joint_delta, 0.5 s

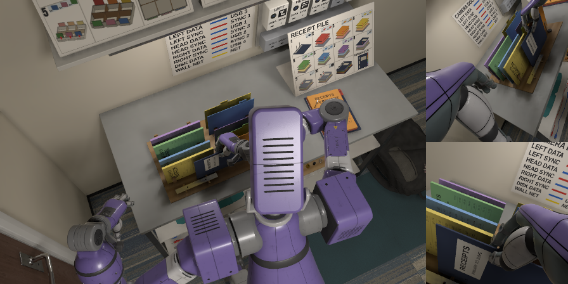R joints 113 31 -98 132 -147 76 -72, 435 46 156, 6 32 -95, 99 11 10, 0, tips 15 41 124, 23 54 125, 6 54 125, -10 40 64. L joints 4 56 83 126 107 -115 -14, 240 420 301, 0 0 -100, -86 51 0, 96, tips 15 12 123, 21 -106 124, 4 -106 125, -13 -107 122. Torso joints 405. Base. Camera -161 211 1432, 45 -11 -89, -30 -95 -4

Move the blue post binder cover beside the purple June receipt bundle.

R573487576472686509455500t502520492i498490496m499490495r500500495 L500500500500500500499500i500500500 B500500500
